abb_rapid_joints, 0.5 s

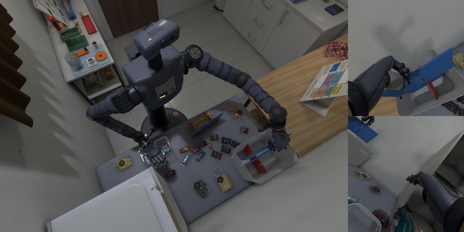R joints -44 33 -10 129 -100 -24 114, 372 -233 152, 78 4 -62, 61 13 78, 96, tips 15 -12 123, 21 106 124, 4 106 125, -13 107 122, -28 104 102. L joints 65 35 -41 77 50 -80 14, 694 264 318, 0 0 -100, -98 17 0, 1, tips 15 -38 124, 24 -54 125, 6 -55 125, -10 -42 56, -22 -41 51. Torso joints 740. Base. Camera 588 -274 1274, -34 23 -91, 61 79 -3
T_ROB_R: MoveAbsJ [-44.4,33.2,-9.9,128.8,-99.8,-24.2,113.8], vmax, fine, tool0;
T_ROB_R: g_MoveTo 96.0;
T_ROB_R: Set_thumb [15.0,-12.1,123.1];
T_ROB_R: Set_index [21.1,105.7,124.2];
T_ROB_R: Set_middle [4.0,106.3,125.3];
T_ROB_R: Set_ring [-12.5,106.7,121.6];
T_ROB_R: Set_little [-28.1,104.4,102.2];
T_ROB_L: MoveAbsJ [65.4,35.0,-41.1,76.6,50.0,-80.1,14.3], vmax, fine, tool0;
T_ROB_L: g_MoveTo 1.1;
T_ROB_L: Set_thumb [15.0,-38.4,124.0];
T_ROB_L: Set_index [24.3,-54.3,125.1];
T_ROB_L: Set_middle [5.7,-54.6,125.2];
T_ROB_L: Set_ring [-9.9,-42.0,56.3];
T_ROB_L: Set_little [-21.9,-41.5,50.9];
Set_torso [740.5];
Set_base [0.0,0.0,0.0];

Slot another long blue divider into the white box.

T_ROB_R: MoveAbsJ [-44.9,33.5,-10.0,129.0,-100.5,-24.8,114.5], vmax, fine, tool0;
T_ROB_R: Set_thumb [14.9,-12.0,123.1];
T_ROB_R: Set_index [21.1,105.6,124.3];
T_ROB_R: Set_ring [-12.6,106.7,121.6];
T_ROB_L: MoveAbsJ [65.2,35.4,-41.0,77.5,50.1,-80.4,14.7], vmax, fine, tool0;
T_ROB_L: g_MoveTo 0.0;
T_ROB_L: Set_thumb [16.8,-54.9,117.7];
T_ROB_L: Set_index [21.3,-46.3,121.2];
T_ROB_L: Set_middle [5.4,-47.7,122.0];
T_ROB_L: Set_ring [-9.9,-42.6,55.7];
T_ROB_L: Set_little [-21.5,-41.5,51.1];
Set_base [71.6,0.0,0.0];
